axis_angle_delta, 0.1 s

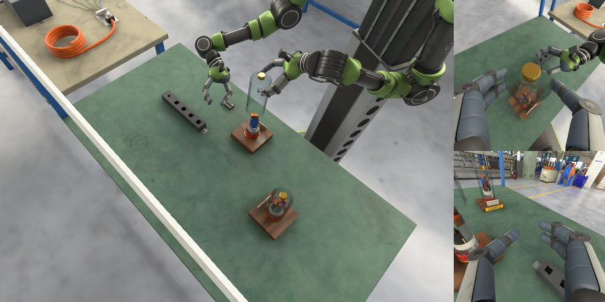R 556 -76 180, 44 86 -27, 89 -39 23, 31, tips 0 -25 145, 12 23 147, -12 24 147. L 427 28 339, 70 -30 -64, -39 -92 0, 66, tips 0 42 145, 12 -42 147, -12 -41 147. Base. Camera 813 612 1039, -21 -46 -86, -93 38 3

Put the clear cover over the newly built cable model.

right position: 0.0 0.0 0.0; gripper: 3.1; thumb: 0.0 0.0 0.0; index: 0.0 -0.1 0.0; middle: 0.0 0.0 0.0
left position: -0.1 0.3 -1.3; rotation: 0.22 0.98 0.00 0.3; gripper: 5.1; thumb: 0.0 -1.5 -0.2; index: 0.0 1.3 -0.1; middle: 0.0 1.3 -0.2
base: 0.0 0.0 0.0
